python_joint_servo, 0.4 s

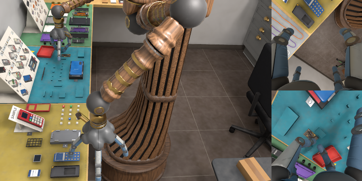R joints 72 67 -108 119 61 -86 51, 529 -316 878, 0 0 -100, 100 1 0, 12, tips 0 -16 179, 146 0 157, 0 15 178, -144 0 159. L joints 107 124 -133 122 -75 39 -96, 262 686 1020, 0 0 -100, 0 -100 0, 195, tips 0 110 179, 110 0 179, 0 -110 179, -110 0 179. Torso joints 414. Base. Camera 255 1367 1937, -13 -76 -64, -99 9 9
right.servo_j([1.260, 1.171, -1.886, 2.081, 1.068, -1.508, 0.891])
right.gripper.move(0.012)
right.move_thumb(0.000, -0.016, 0.179)
right.move_index(0.146, 0.000, 0.157)
right.move_middle(0.000, 0.015, 0.178)
right.move_ring(-0.144, 0.000, 0.159)
left.servo_j([1.865, 2.162, -2.323, 2.137, -1.303, 0.680, -1.667])
left.gripper.move(0.195)
left.move_thumb(0.000, 0.110, 0.179)
left.move_index(0.110, 0.000, 0.179)
left.move_middle(0.000, -0.110, 0.179)
left.move_ring(-0.110, 0.000, 0.179)
torso.move(0.414)
base.move(0.000, 0.000, 0.000)

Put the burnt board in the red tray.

right.servo_j([1.263, 1.155, -1.908, 2.063, 1.044, -1.491, 0.882])
right.move_index(0.145, 0.000, 0.158)
right.move_middle(0.000, 0.016, 0.179)
right.move_ring(-0.146, 0.000, 0.157)
